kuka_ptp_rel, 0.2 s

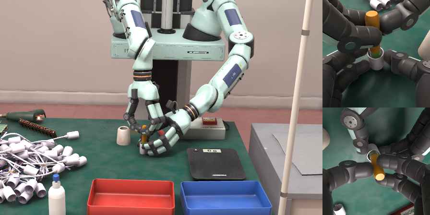R joints -8 83 -7 28 -32 71 -59, 858 -111 77, 19 5 -98, 63 76 16, 2, tips 0 -15 158, 15 10 159, -15 10 160. L joints 17 101 59 45 -36 32 5, 854 -102 31, 41 -78 -47, -89 -46 0, 22, tips 0 22 177, 15 -22 178, -15 -22 178. Torso joints 510. Camera 2502 -143 786, -93 5 -35, 4 100 4

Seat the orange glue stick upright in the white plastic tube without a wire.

R: PTP_REL {A1 0.04, A2 0.22, A3 -0.01, A4 -0.34, A5 -0.01, A6 0.13, A7 -0.10}
R: GRIP(0.0)
L: GRIP(7.1)
